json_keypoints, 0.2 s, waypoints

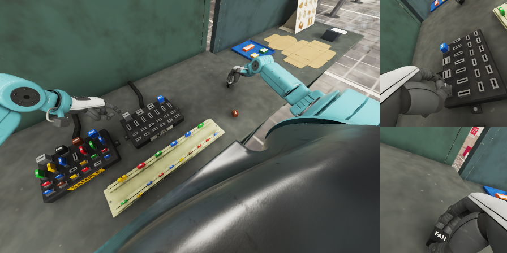R 465 -613 32, 17 20 -97, 83 -56 2, 21, tips 15 27 125, 24 63 126, 7 63 126. L 516 48 139, -6 11 -99, -49 86 13, 0, tips 33 -78 95, 29 -110 121, 6 -40 64. Base. Camera 110 -43 530, 43 -33 -84, -61 -80 0
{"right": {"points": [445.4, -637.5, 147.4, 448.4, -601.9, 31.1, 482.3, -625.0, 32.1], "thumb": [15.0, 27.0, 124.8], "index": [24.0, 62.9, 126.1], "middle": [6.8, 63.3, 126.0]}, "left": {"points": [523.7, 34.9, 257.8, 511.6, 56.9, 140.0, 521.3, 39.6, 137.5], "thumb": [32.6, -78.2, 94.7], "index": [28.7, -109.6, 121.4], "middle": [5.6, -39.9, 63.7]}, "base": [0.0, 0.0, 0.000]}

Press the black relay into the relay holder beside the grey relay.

{"right": {"points": [445.4, -637.1, 147.4, 454.5, -605.6, 31.2, 476.0, -620.3, 31.9], "thumb": [16.0, 36.0, 122.8], "index": [23.0, 58.9, 124.2], "middle": [5.8, 60.3, 124.0]}, "left": {"points": [522.4, 26.4, 257.6, 509.4, 49.5, 140.2, 519.6, 32.5, 137.4], "thumb": [32.5, -78.4, 94.7], "index": [28.7, -109.4, 121.2], "middle": [5.5, -40.3, 64.0]}, "base": [0.0, 0.1, 0.000]}
